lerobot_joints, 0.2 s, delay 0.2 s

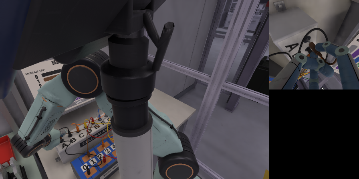R joints -44 31 108 -68 52 132, 466 235 141, 55 -40 -73, 59 -43 68, 21, tips 0 29 101, 11 5 144, -13 7 145. Torso joints 279. Base. Camera -131 301 742, 60 -59 -54, -69 -73 3
{"j1.pos": -44.0, "j2.pos": 31.0, "j3.pos": 107.7, "j4.pos": -68.4, "j5.pos": 52.2, "j6.pos": 132.1, "grip.pos": 15, "thumb_x.pos": 0.0, "thumb_y.pos": 28.7, "thumb_z.pos": 101.2, "index_x.pos": 11.2, "index_y.pos": 5.3, "index_z.pos": 144.0, "middle_x.pos": -12.6, "middle_y.pos": 6.5, "middle_z.pos": 145.2, "t1.pos": 278.9, "forward.pos": 0.0, "left.pos": 0.0, "turn_left.pos": 0.0}

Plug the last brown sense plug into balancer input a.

{"j1.pos": -43.8, "j2.pos": 32.5, "j3.pos": 107.6, "j4.pos": -69.5, "j5.pos": 51.6, "j6.pos": 133.8, "grip.pos": 4, "thumb_x.pos": 0.0, "thumb_y.pos": 28.6, "thumb_z.pos": 102.1, "index_x.pos": 3.2, "index_y.pos": 5.7, "index_z.pos": 140.9, "middle_x.pos": -4.0, "middle_y.pos": 4.9, "middle_z.pos": 141.2, "t1.pos": 278.9, "forward.pos": 0.0, "left.pos": 0.1, "turn_left.pos": 0.0}
